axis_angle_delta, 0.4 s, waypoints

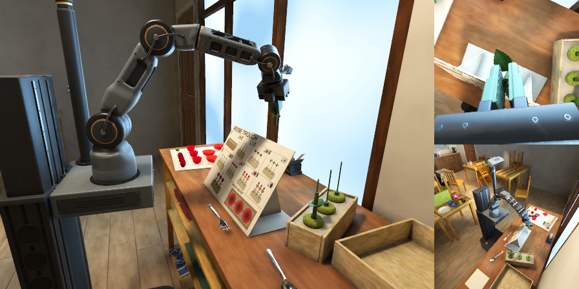R 631 -16 369, 38 32 -87, 65 -76 0, 9. Base. Camera 199 -848 500, 24 93 -28, 97 -24 0

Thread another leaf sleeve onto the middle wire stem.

position: -0.1 0.0 0.0; rotation: 0.90 0.43 -0.05 0.5; gripper: 0.0
base: 3.1 0.2 6.3
